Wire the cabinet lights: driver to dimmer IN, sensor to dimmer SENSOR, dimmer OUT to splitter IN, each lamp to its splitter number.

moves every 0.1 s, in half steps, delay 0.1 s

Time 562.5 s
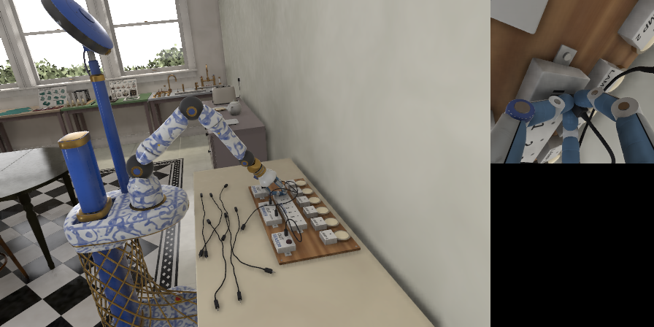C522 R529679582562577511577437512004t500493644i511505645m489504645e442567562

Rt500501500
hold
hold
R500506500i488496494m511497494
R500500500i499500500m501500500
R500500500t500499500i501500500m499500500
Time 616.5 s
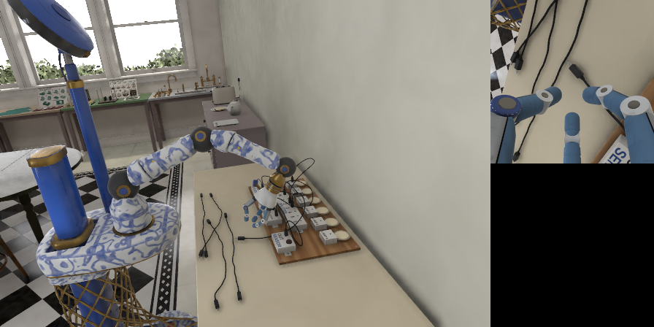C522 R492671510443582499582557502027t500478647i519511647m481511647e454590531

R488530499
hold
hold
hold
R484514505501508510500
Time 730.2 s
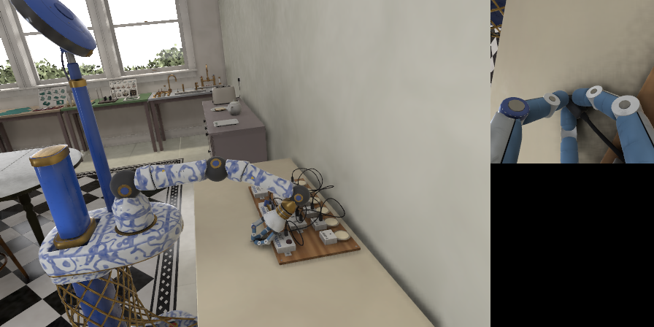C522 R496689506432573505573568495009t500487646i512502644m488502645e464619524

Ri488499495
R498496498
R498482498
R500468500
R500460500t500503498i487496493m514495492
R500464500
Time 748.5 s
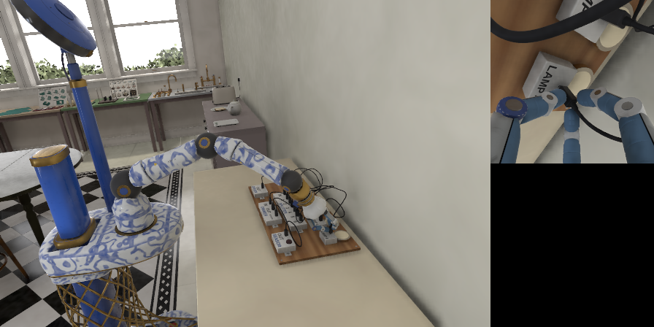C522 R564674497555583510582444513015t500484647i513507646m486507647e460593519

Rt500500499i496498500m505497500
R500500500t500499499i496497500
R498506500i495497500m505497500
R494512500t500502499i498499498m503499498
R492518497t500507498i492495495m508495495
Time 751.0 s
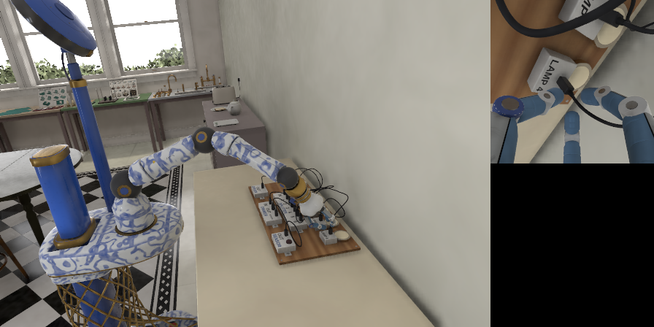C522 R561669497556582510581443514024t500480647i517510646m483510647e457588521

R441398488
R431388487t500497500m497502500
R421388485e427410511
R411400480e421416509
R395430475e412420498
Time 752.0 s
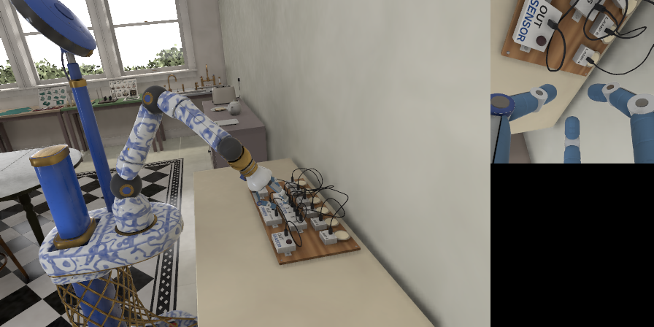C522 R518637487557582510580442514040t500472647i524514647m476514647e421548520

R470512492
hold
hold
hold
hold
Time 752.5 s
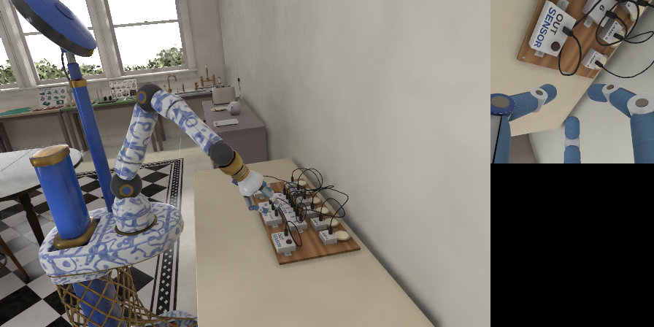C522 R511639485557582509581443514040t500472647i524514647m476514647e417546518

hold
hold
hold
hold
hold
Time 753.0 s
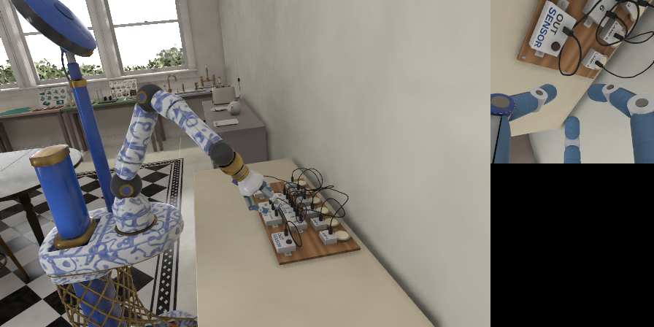C522 R511639485556582509581443514040t500472647i524514647m476514647e417546518

hold
hold
hold
hold
hold
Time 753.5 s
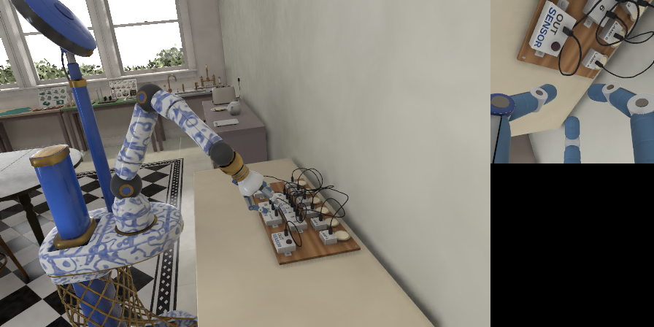C522 R511639485556582509581443514040t500472647i524514647m476514647e417546518

done
